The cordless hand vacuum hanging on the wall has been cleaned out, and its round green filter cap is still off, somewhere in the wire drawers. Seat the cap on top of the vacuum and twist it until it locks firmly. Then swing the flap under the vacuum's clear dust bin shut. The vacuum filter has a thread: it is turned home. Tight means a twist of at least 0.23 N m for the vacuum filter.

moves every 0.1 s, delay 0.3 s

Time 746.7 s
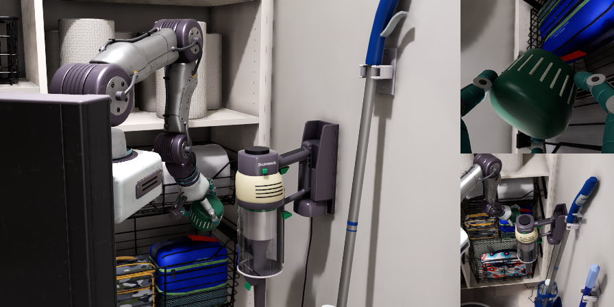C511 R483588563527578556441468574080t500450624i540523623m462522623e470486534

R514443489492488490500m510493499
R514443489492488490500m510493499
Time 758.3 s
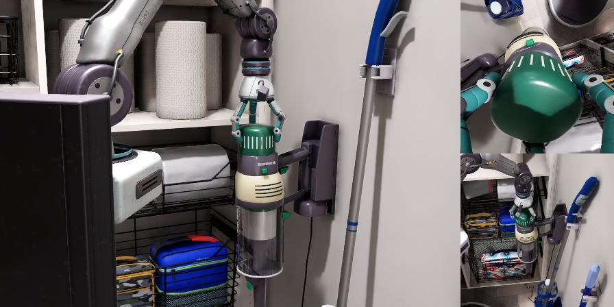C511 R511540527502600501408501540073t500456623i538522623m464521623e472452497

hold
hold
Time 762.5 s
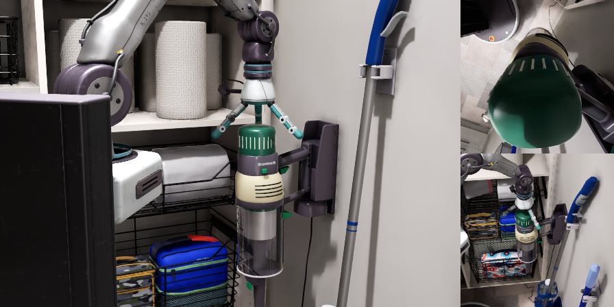C511 R512542527502600501590498544119t500401602i585549604m415549603e473453497

R490474505499498501500t500499498
R475475513497495504500
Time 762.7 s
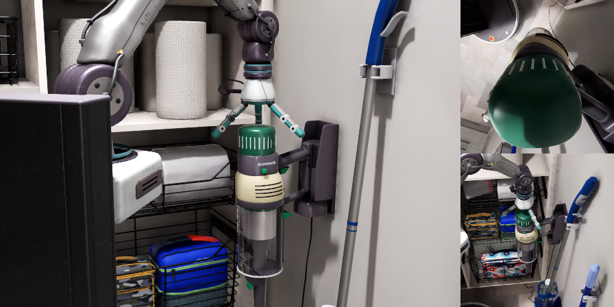C511 R512542527502600501590498544119t500400601i587550600m413550600e473453497

R460482519495493506500
R450489521493491506500
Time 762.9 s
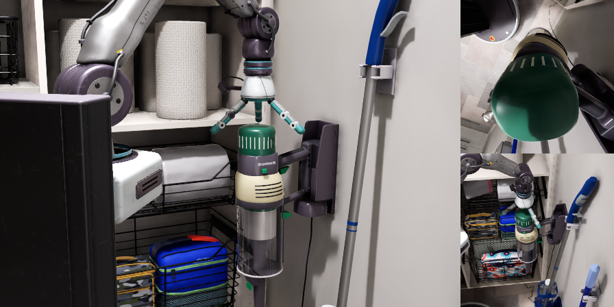C511 R512539527502600501590498544119t500399600i587550601m413550600e472452496

R446494519492490506500
R444498515491489506500
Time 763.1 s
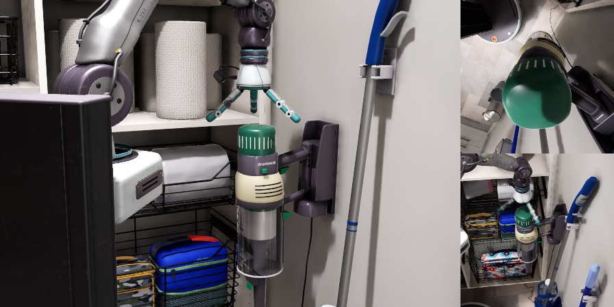C511 R506532530498600499588502548119t500400601i586550602m413550600e467450497

R447508511490491505500
R453522507491492504500
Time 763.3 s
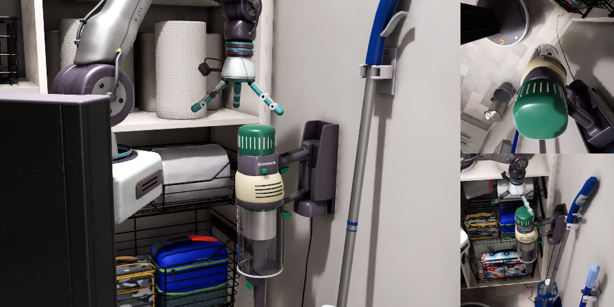C511 R495530534495600494585508553119t500400601i586550602m413550600e463449499

R465537505492495502500
R478548504495498501500
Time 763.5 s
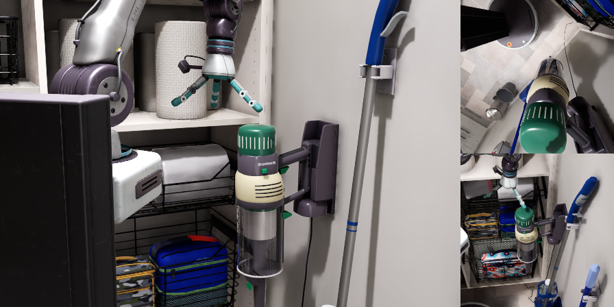C511 R483530537492599487580514558119t500401601i586550602m413550600e459450502

R490555504497501500500
R499557504499503499500
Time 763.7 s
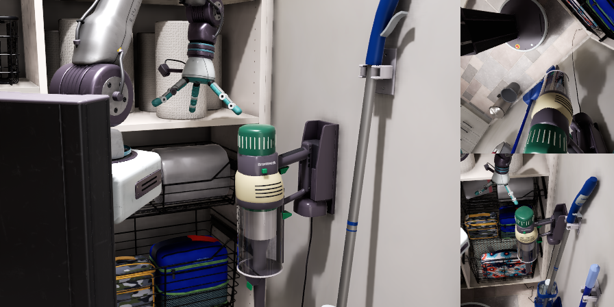C511 R473535539490598481577520561119t500401601i586550602m413550600e457451507

R503557505501504499500
R505557506502504498500
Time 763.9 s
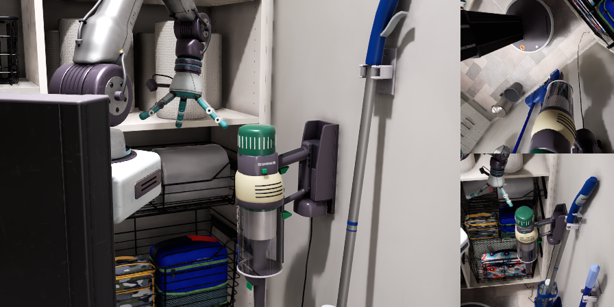C511 R469546540490597477577522560119t500401601i586550602m413550600e458456514

R504557506502504498500
R504557505501505498500
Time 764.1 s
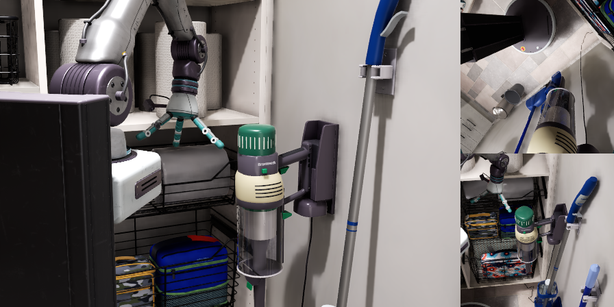C511 R469557541490597476578522558119t500401601i586550602m413550600e460462520

R503557506501505498500
R504557506502504498500
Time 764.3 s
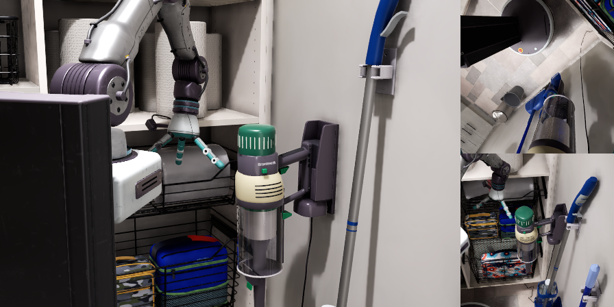C511 R469569543491597478580521556119t500401601i586550602m413550600e463469526

R503557506502504498500
R503557506502504498500
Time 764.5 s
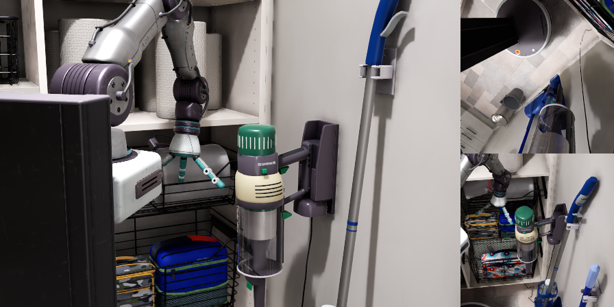C511 R470581544491597478582520553119t500401601i586550602m413550600e465478532

R503557506501505498500
R504557506501505499500
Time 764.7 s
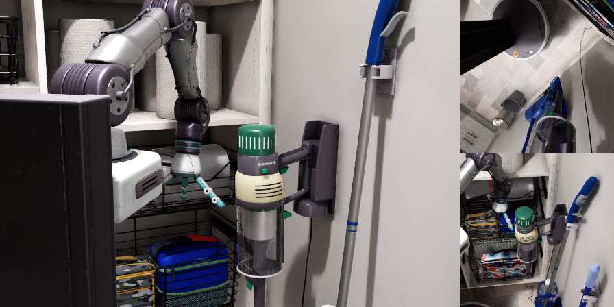C511 R471592546491597479584519551119t500401601i586550602m413550600e467487536

R509554507501506499500
R517550510499508499500
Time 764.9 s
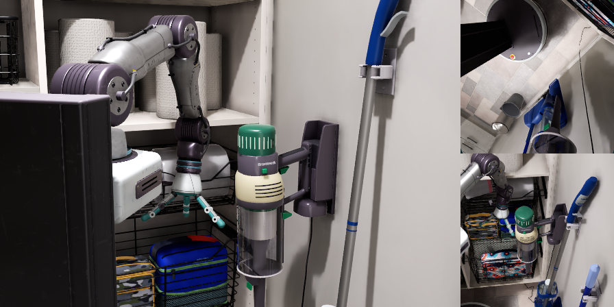C511 R471601547492598480585518549119t500401601i586550602m413550600e467493538

R526540512497511500500
R532526512496512501500
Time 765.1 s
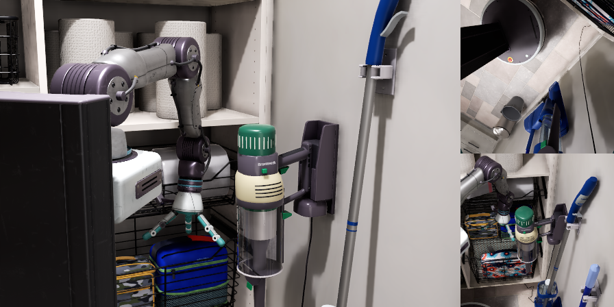C511 R472616549492598480587517546119t500401601i586550602m413550600e469509540

R533515509496511501500
R528509507497509501500
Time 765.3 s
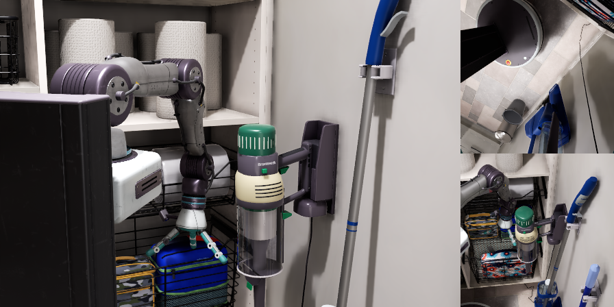C511 R475625551491597479590517540119t500401601i586550601m413550600e471521539

R519505504498506501500
hold
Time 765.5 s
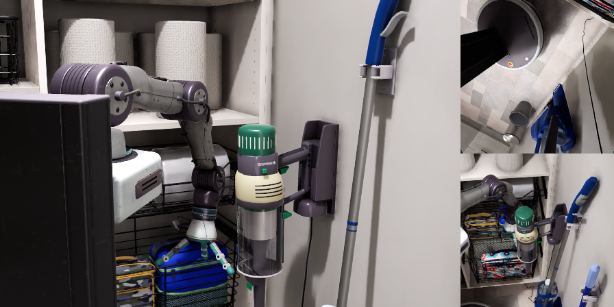C511 R482630553488596476593519531119t500401601i586550601m413550600e475530536

R502500501
hold
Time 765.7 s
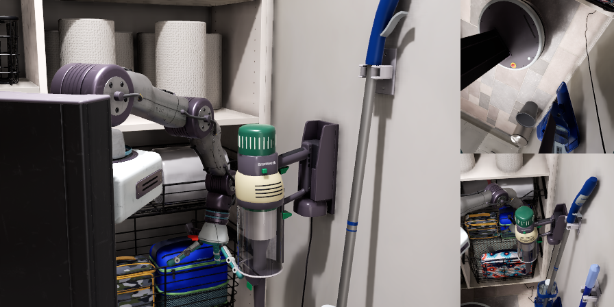C511 R487632554485596475594521525119t500401601i586550601m413550600e476537533

hold
R503499496500502500500
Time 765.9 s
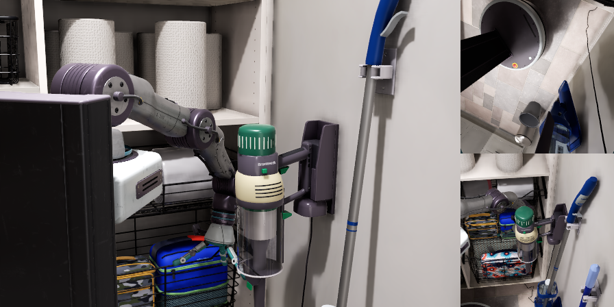C511 R488632554485595474595521524119t500401601i586550601m413550600e476538533

R507499492499505500500
R510499489498506500500
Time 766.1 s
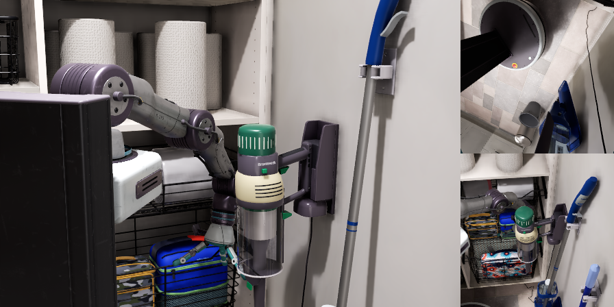C511 R488632555485596474595521524119t500401601i586550601m413550600e476538533

R509500488498507500500
R507500489497510500500
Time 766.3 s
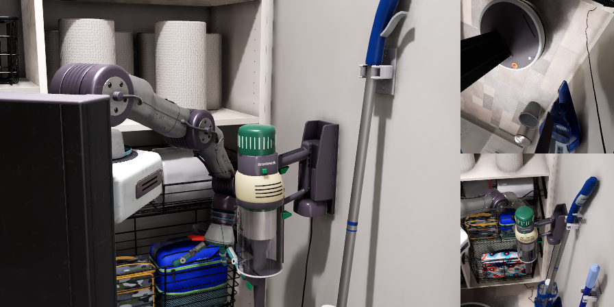C511 R489632554485595475595521522119t500401601i587550601m413550600e477538532

R504499490496513499500
R499497492494514498500
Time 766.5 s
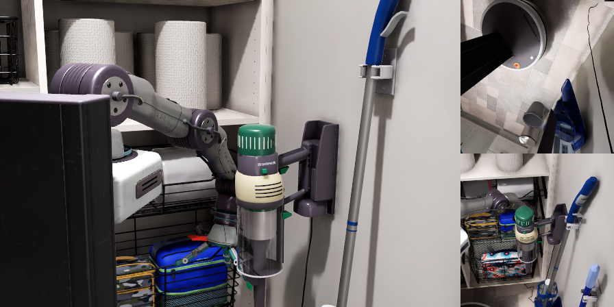C511 R491632552484595474596522519119t500401601i587550601m413550600e478538532

R495495493494513498500
R494493496495509499500
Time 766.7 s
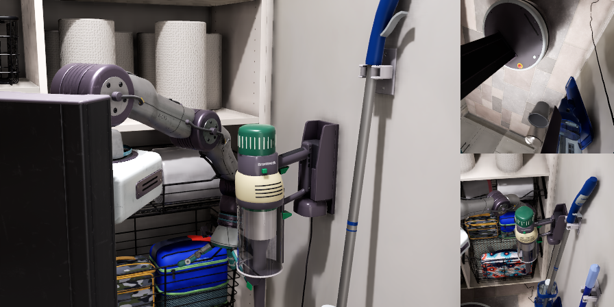C511 R492632550482594473597522510119t500401601i587550601m413550600e480539530

R494492497
R495493498m497502496
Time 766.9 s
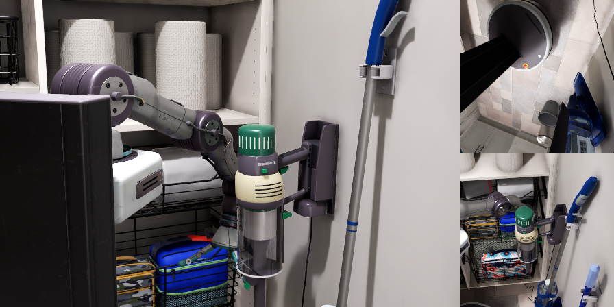C511 R492631548480594471598521500119t500401601i587550601m414550601e480538530

R497494499499500500500
Rm497502495
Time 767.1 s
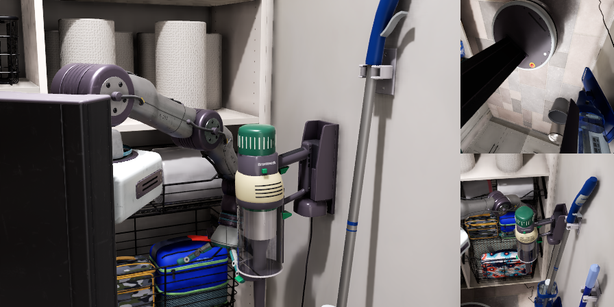C511 R491630548479593469598520494119t500401601i587550601m413550601e480537531

hold
R499498500500499500500m495503493
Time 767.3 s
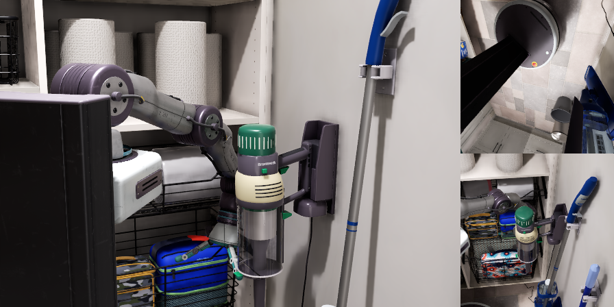C511 R490629547479593469598520493119t500401601i587550601m413550601e480535531

hold
Rm495503491
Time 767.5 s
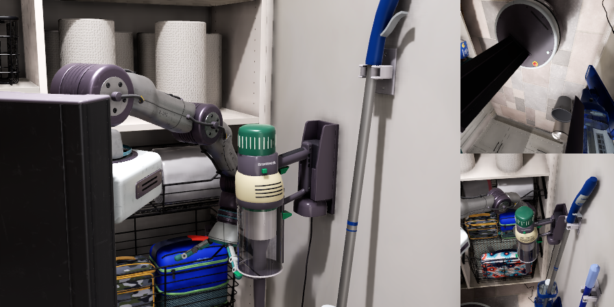C511 R490629547479592468598520493119t500401601i587550601m414550602e480535531

R494502498500499500500
R486507494502497499500m494503490
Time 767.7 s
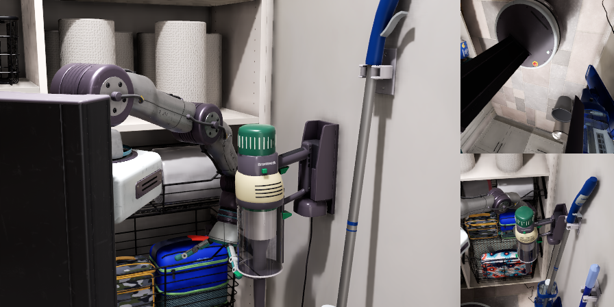C511 R490628547479593469598520493119t500401601i587550601m414549602e480535531

R475509488503495498500m496502494
R468505483504493498500m499501498
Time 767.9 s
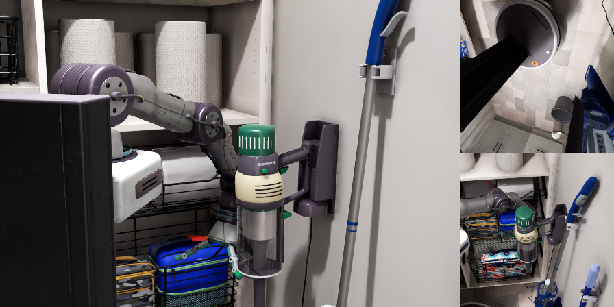C511 R490628547479593469598520493119t500401601i587550601m414550602e480535531

R465500479504493498500m499500499
R467498478504493498500
